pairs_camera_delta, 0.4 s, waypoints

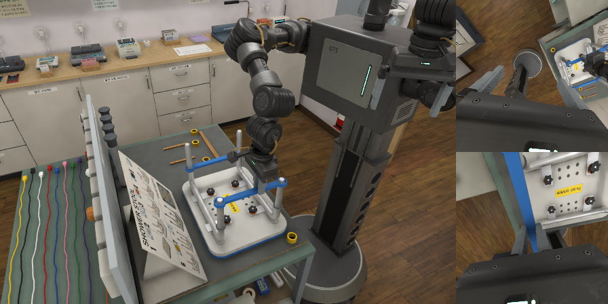R 95 109 894, 1 79 61, -41 -55 73, 17. L 387 -100 648, 1 79 61, -96 -17 23, 110. Base. Camera 876, -1 -79 -61

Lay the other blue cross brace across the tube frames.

R: position x=+0 y=+50 z=+39 grip=-17 | L: position x=+0 y=+0 z=+0 | base forward=+0 left=+0 turn_left=+0.0
